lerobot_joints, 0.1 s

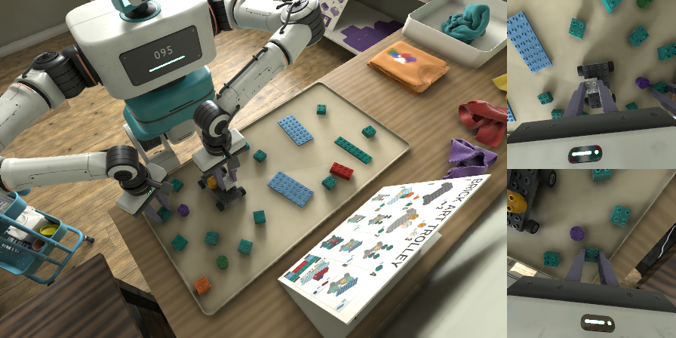R joints 98 54 -108 125 -92 78 -136, 363 -208 25, 0 0 -100, 45 -89 0, 30. L joints 106 10 -108 97 105 -73 87, 404 -7 64, 0 0 -100, 7 -100 0, 30. Torso joints 259. Base. Camera 804 -149 761, -47 27 -84, 56 83 -5
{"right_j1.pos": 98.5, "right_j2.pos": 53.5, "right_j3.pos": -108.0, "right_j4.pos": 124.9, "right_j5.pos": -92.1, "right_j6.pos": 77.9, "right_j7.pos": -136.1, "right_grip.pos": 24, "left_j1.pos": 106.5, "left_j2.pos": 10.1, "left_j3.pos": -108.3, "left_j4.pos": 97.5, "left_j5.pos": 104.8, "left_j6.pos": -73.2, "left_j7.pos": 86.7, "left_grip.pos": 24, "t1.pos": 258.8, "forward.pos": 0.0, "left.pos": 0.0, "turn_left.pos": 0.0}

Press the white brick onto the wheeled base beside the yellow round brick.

{"right_j1.pos": 98.5, "right_j2.pos": 53.5, "right_j3.pos": -108.0, "right_j4.pos": 124.9, "right_j5.pos": -92.1, "right_j6.pos": 77.9, "right_j7.pos": -136.1, "right_grip.pos": 0, "left_j1.pos": 106.2, "left_j2.pos": 10.0, "left_j3.pos": -108.5, "left_j4.pos": 97.5, "left_j5.pos": 104.5, "left_j6.pos": -73.0, "left_j7.pos": 86.8, "left_grip.pos": 0, "t1.pos": 258.8, "forward.pos": 0.0, "left.pos": 0.0, "turn_left.pos": 0.0}
